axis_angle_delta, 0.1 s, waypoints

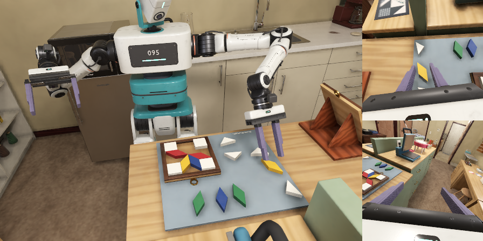R 433 -322 269, 84 31 -44, 40 -91 11, 128. L 541 404 77, 56 13 -82, 23 -97 0, 48. Base. Camera 1144 90 669, -82 1 -57, 5 100 -6

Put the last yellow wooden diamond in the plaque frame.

right position: 0.0 -0.1 0.0; rotation: -0.16 0.06 0.99 0.4
left position: 0.1 0.4 -1.0; rotation: 0.79 -0.61 -0.03 0.3
base: -0.1 0.0 0.0
